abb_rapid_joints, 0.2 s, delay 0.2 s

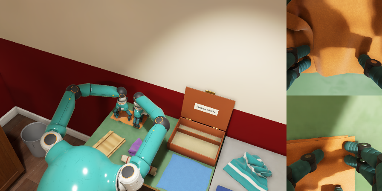R joints 130 37 -94 67 106 -80 -122, 611 -26 18, 0 0 -100, -100 4 0, 30, tips 0 -24 146, 12 23 146, -12 22 146. L joints 137 48 -107 77 -67 72 -36, 608 99 19, 1 0 -100, 4 -100 0, 72, tips 0 46 146, 12 -44 147, -12 -44 146. Torso joints 298. Base. Camera -461 -559 1336, 68 32 -66, 43 -90 0
T_ROB_R: MoveAbsJ [130.4,37.4,-94.1,67.4,106.1,-80.1,-122.1], vmax, fine, tool0;
T_ROB_R: g_MoveTo 29.9;
T_ROB_R: Set_thumb [0.0,-24.3,145.6];
T_ROB_R: Set_index [11.5,22.9,146.2];
T_ROB_R: Set_middle [-11.5,22.5,146.4];
T_ROB_L: MoveAbsJ [136.6,47.8,-107.3,77.5,-66.9,71.8,-36.3], vmax, fine, tool0;
T_ROB_L: g_MoveTo 72.3;
T_ROB_L: Set_thumb [0.0,45.6,145.9];
T_ROB_L: Set_index [11.5,-43.7,146.9];
T_ROB_L: Set_middle [-11.5,-43.8,146.4];
Set_torso [298.1];
Set_base [0.0,0.0,0.0];

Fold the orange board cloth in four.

T_ROB_R: MoveAbsJ [130.1,37.2,-94.2,67.2,105.9,-79.9,-122.2], vmax, fine, tool0;
T_ROB_R: g_MoveTo 30.2;
T_ROB_R: Set_thumb [0.0,-24.2,145.6];
T_ROB_R: Set_index [11.5,22.9,147.2];
T_ROB_R: Set_middle [-11.5,23.2,146.7];
T_ROB_L: MoveAbsJ [135.7,49.0,-106.5,77.8,-66.2,70.6,-37.2], vmax, fine, tool0;
T_ROB_L: g_MoveTo 70.8;
T_ROB_L: Set_thumb [0.0,45.5,145.9];
T_ROB_L: Set_index [11.5,-44.3,147.0];
T_ROB_L: Set_middle [-11.5,-41.3,147.5];
Set_base [-0.1,-0.1,0.0];
